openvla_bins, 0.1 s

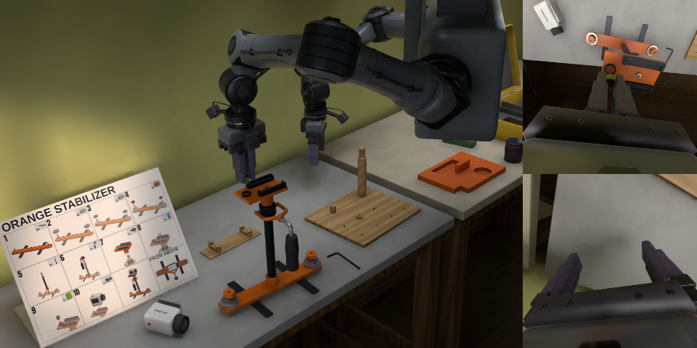R 172 -62 2168, 6 89 46, -24 46 -86, 94. L -36 2 1554, 6 89 45, 81 -31 49, 14. Base. Camera 1049, -6 -89 -46

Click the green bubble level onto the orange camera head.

128 128 128 128 128 128 255 129 134 131 128 128 128 0 128 128 128
